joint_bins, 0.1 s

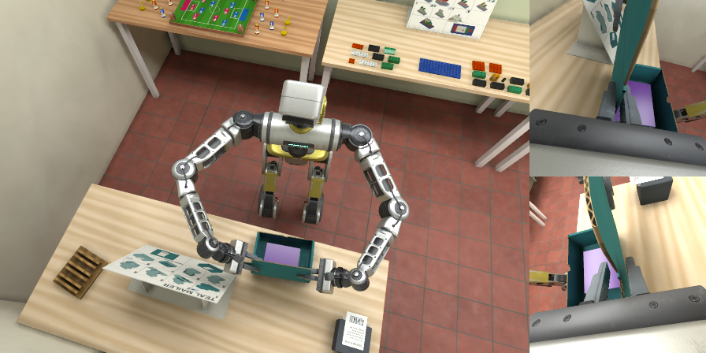R joints 92 40 -95 73 -40 60 -68, 551 -90 972, 4 78 -62, 100 -5 0, 26. L joints 73 34 -72 65 -44 67 -79, 555 69 954, -3 -91 -42, -100 5 -3, 8. Torso joints 357. Base. Camera 767 -1 2188, -42 -9 -90, -15 99 -2

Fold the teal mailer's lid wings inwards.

119 139 133 127 138 132 111 60 128 128 128 128 128 128 128 0 128 128 128 128
